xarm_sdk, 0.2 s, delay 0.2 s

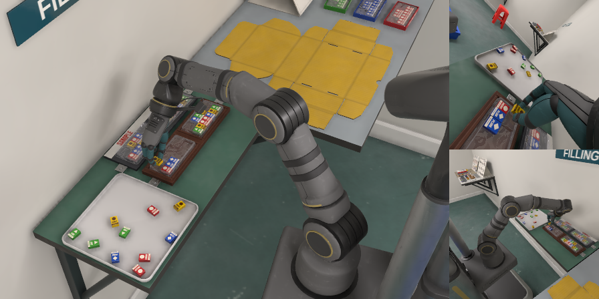R 499 -107 846, 0 0 -100, 28 96 0, 5, tips 13 27 105, 13 52 105, 6 37 56. Base. Camera 72 717 1829, 21 -66 -72, -95 -31 1
arm.set_servo_cartesian([498.8, -107.2, 845.9, 179.8, -0.3, 163.8])
arm.set_gripper_position(48)
arm.move_thumb(12.7, 27.1, 104.6)
arm.move_index(13.4, 51.6, 105.2)
arm.move_middle(5.6, 36.9, 56.3)
base.move(0.0, 0.0, 0.0)

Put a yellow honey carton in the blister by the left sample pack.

arm.set_servo_cartesian([478.1, -136.2, 848.3, 172.4, 4.8, 168.1])
arm.set_gripper_position(0)
arm.move_thumb(12.9, 32.9, 103.3)
arm.move_index(13.8, 46.3, 104.3)
arm.move_middle(5.6, 36.9, 56.2)
base.move(0.0, -0.1, 0.0)
